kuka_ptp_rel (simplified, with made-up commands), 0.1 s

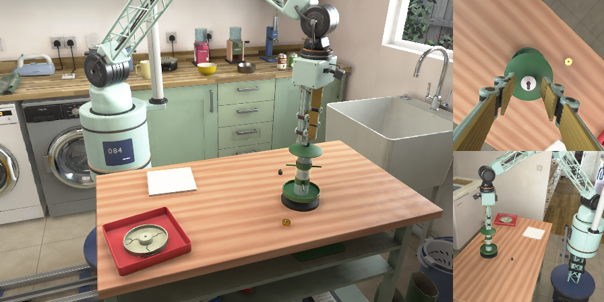R joints -39 43 77 0 60 7, 730 572 251, 0 0 -100, 53 -85 0, 50. Torso joints 164. Camera 1646 1 703, -85 28 -44, 31 95 0

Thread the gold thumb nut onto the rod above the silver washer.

PTP_REL {A1 0.15, A2 -0.33, A3 -0.91, A4 0.01, A5 1.28, A6 -2.16}
